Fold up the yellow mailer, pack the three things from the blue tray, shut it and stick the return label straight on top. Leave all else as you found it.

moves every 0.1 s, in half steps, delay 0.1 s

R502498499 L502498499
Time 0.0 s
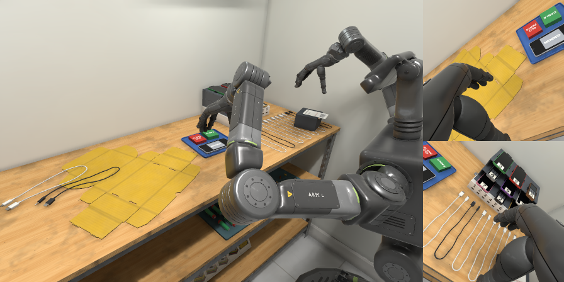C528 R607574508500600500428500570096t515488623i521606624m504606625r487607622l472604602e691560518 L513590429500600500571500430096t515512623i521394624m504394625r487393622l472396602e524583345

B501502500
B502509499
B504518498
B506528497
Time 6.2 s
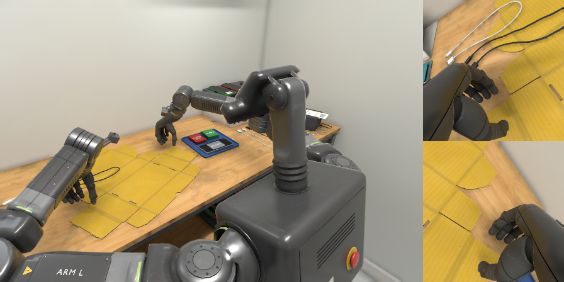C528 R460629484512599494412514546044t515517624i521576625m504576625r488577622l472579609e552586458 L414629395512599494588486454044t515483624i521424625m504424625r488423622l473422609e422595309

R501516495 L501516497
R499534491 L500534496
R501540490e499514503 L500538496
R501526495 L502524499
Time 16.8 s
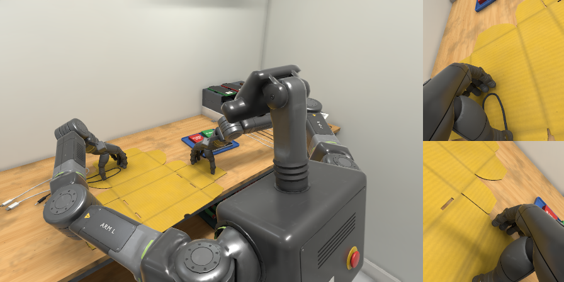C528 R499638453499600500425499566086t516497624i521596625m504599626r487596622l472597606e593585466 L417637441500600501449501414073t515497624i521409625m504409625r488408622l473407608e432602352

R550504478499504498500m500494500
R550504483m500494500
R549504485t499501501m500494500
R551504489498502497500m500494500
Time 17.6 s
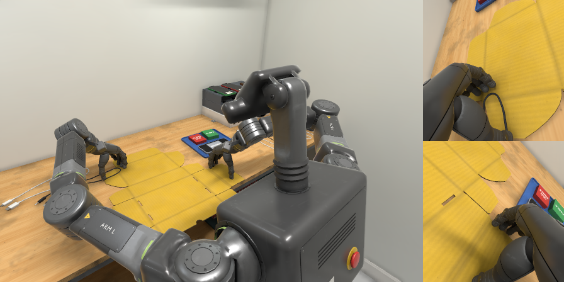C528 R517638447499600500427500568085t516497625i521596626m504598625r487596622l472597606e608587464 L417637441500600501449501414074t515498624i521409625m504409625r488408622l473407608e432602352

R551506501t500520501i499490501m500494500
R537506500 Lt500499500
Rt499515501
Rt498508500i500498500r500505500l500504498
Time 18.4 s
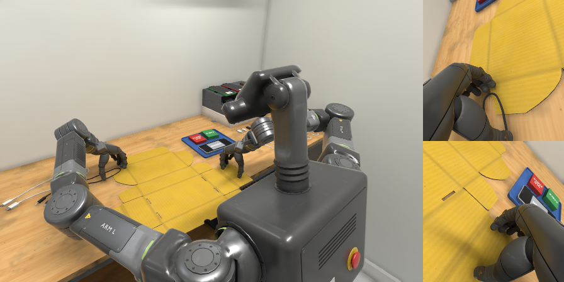C528 R526637447500600499428500569067t518509626i521588626m504593625r487596622l473594607e618589461 L417637441500600501449501414074t515498624i521409625m504409625r488408622l473407608e433602353

Rt497493499i500503500 L490500510505498497500
L487498514
Rt498494500i500501500 L491490512502500499500
Rm499503501 L500478500
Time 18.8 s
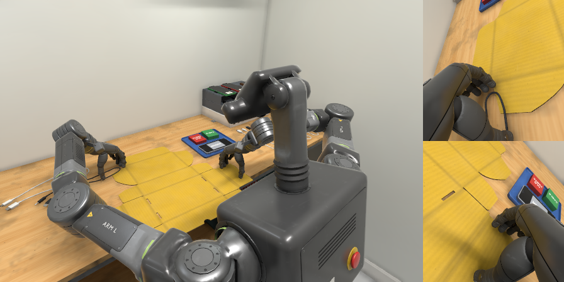C528 R526637447500600500428500569075t516504625i521594626m505593625r487596622l473594607e618589461 L415637443502600503450504414074t515498624i521409625m504409625r488408622l473407608e434602355

R504500500i500501500 L511464482500492500500t500495500i500506500m500506500r500505500l500505501e478490466
R503488498t499496499 L519458461497476502500t500489500i500512500m500511500r500511500l500511501e458494427
R501480502499502498500t500511499i500490500m499496500r500489500l500493502 L526464446494464501500t500489500i500512500m500512500r500511500l500511501e453498407
R494478506498506497500t501529498i500481500m500489499 L532472435493458500500t500490500i500505500m500505500r500506500l500505500e459498401
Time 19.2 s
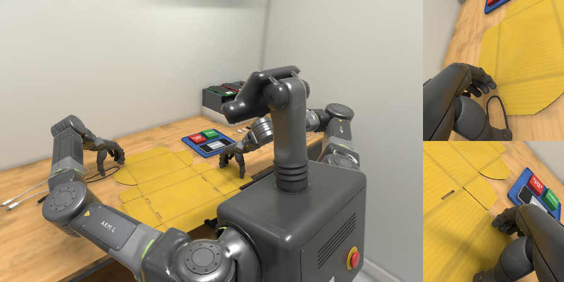C528 R526637447500600499428500569080t515500625i521595626m504595625r487596622l473595607e618589461 L416632441502600503455503411063t515493625i521415625m504414625r488414622l473413609e431600350

R491486508498508497500t501533496i500480499m500488499 L532480431495458499500t500497500i500504500m500505500r500505500l500504500
R487490510495508496500t499495500i500503500m500499501r500500499l499500499 L530486432494458497500t500497500
R486492512495508496500t499488501i500505500m500498501r500497500l499496499 L529490430492456498500m500501500
R487492514495508496500t499491501i500499500m500495500r500495500l499495499 L530492432492456498500t501485498i500508499m500504499
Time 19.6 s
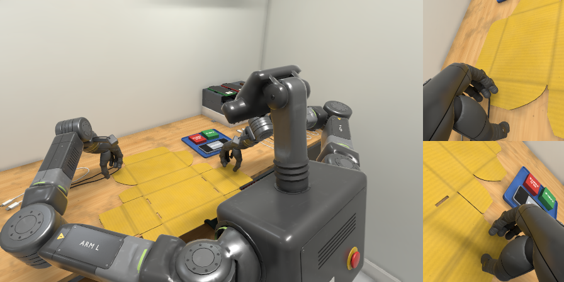C528 R525634449502600497431503572040t516526623i521578625m504585625r487586622l474584611e615587461 L422628429502600499481499402047t515485625i521423625m504423625r488422622l473421609e424600332

R487494514496508498500i500496500m500495500e484488505 L527494431493456500500t500498500i500501500m500501500
R487494514496506498500i500495500m500495500r500495500l500500499 L528496433493456500500t500502500
R486496512496506498500t500503500m500499500r500495500l500500499 L527500434493456500500
R486498512495508496500t502520496i500489498m500494499 L526504437492456498500i500498500
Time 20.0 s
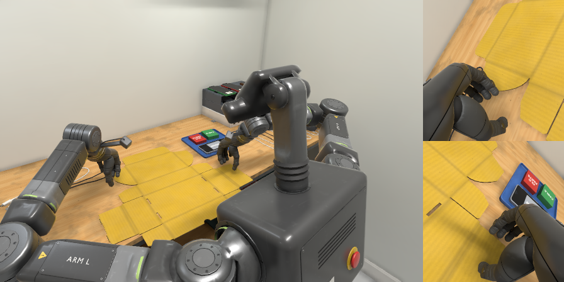C528 R522633452504600494434507575048t515517624i521579626m504580625r487581622l473579610e612585462 L427627416503600495510495401040t515480624i521425625m504424625r488423622l473421609e422598318

R487500514495508496500t500499500i500499500m500498500r500499500 L524508438492456498500
R487502514497508495500t500495501m500498500r500499500 L525512439492456498500
R491504512498508497500 L523518443493458500500e501492469
R492506509496508498500 L519526457493462500500
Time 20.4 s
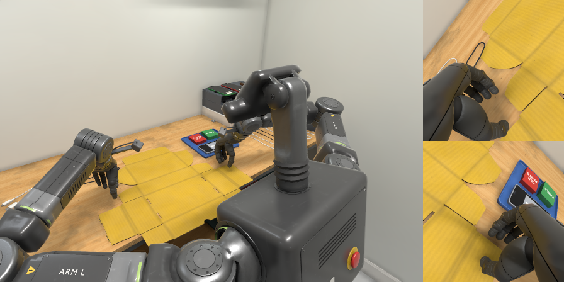C528 R519633454507599491438511578040t515521624i521575625m504577625r487578622l473579609e608584463 L432629404506599491538490408044t515482624i521424625m504424625r488423622l473421609e422597310

Rt500499500 L511518475
L507508492497490499500
hold
hold
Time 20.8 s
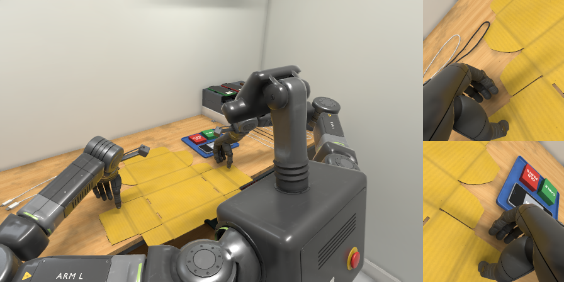C528 R518634456507599489441513580044t515518625i521576626m504577625r487577622l473579609e606584464 L434633398508599490553487416044t515483624i521424625m504424625r488423622l473421609e422596307

hold
R500498500 L503504494500494500500
R498502501499502498500 L507512489498490501500
R499510498 L510520490498490501500
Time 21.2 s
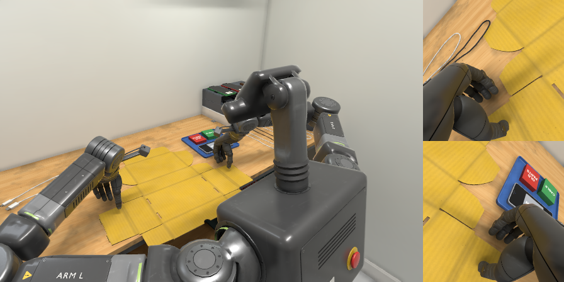C528 R518634456507599489441513580044t515517625i521576626m504577625r487577622l473579609e606584464 L434633398508599489554487417044t515483624i521424625m504424625r488423622l473421609e422596307

R501516495 L510522494
R503514494 L508514498
hold
hold
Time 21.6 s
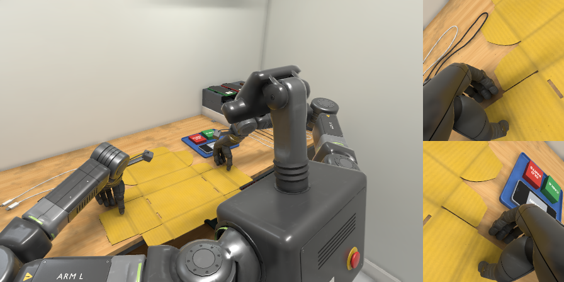C528 R518637455508599488442514580044t515517625i521576626m504577625r487577622l473579609e605585464 L436637396508599489558486420044t515483624i521424625m504424625r488423622l473421609e422598307

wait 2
Ri501499500
R504500495 L507498496
R506500487 L515498494
R509500483502498499500 L523498487
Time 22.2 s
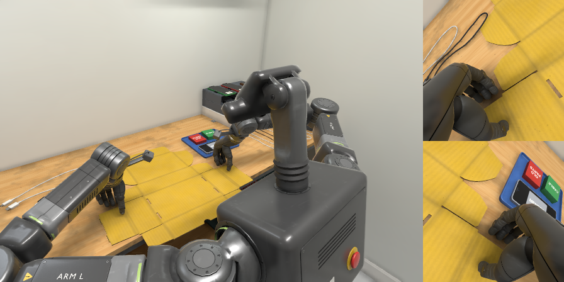C528 R518637455508599489442514580044t515517625i521577626m504577625r487577622l473579609e605585464 L436637396508599489558486420044t515483624i521424625m504424625r488423622l473421609e422598307

R512500489502496499500 L528498481500496500500
R513498495500492500500i500499499 L529498479500492500500
R513498499498492501500 L531498478500492500500
R511498503500492500500 L527498480500492500500
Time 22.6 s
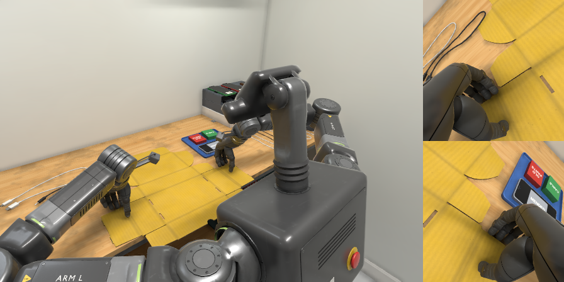C528 R520637453508599490440513579044t515517625i522576625m504577625r487577622l473579609e607585464 L441637393508599489560487421044t515483624i521423625m504424625r488423622l473421609e422598306

R508498502500492500500i499500500 L525498483499492498500i500501500
R508498502500494500500i499501501 L522500485
R507498500500494500500 L520500486500496500500
L515498489500496500500
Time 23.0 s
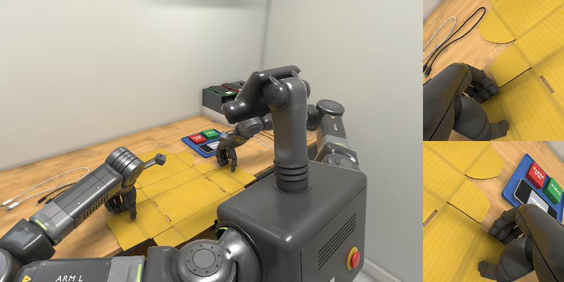C528 R522637454509599490436514576044t515517625i521576625m504577625r487577622l473579609e610586463 L446637390509599490564486424044t515483624i521423625m504424625r488423622l473421609e422598306

hold
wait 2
Ri501500500
hold
R502492499 L502486499i501500501
